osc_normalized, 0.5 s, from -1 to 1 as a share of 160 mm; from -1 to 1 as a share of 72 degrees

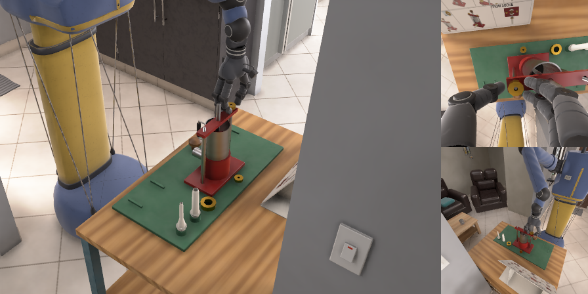R 857 -124 1137, 1 -2 -100, -15 -99 2, 36, tips 0 -30 177, 15 29 178, -15 29 178. Base. Camera 1561 -1261 2030, -42 65 -63, 82 58 5

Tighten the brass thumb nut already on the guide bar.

[-0.013, -0.006, 0.000, 0.004, -0.002, 0.739, 0.52, 0.000, 0.000, 0.000, 0.000, 0.000, 0.000, 0.000, 0.000, 0.000, 0.000, 0.000, 0.000]
